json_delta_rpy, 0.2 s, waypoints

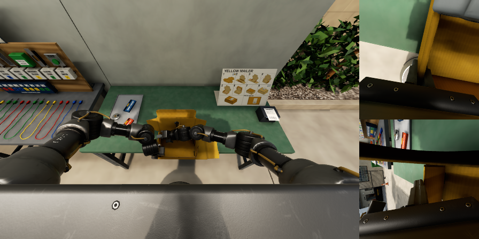R 467 135 99, 20 80 -57, 25 -60 -76, 0. L 377 141 35, 18 0 -98, -1 -100 0, 9. Base. Head 0 56. Camera 120 -1 812, 56 0 -83, 0 -100 0

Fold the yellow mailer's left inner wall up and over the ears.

{"right": {"position": {"x": -1.3, "y": 0.1, "z": -8.6}, "rotation": {"roll": -0.3, "pitch": 0.2, "yaw": 0.1}}, "left": {"position": {"x": -0.8, "y": 1.0, "z": -3.0}, "rotation": {"roll": 0.1, "pitch": 0.1, "yaw": -0.1}, "grip": 0.07}}
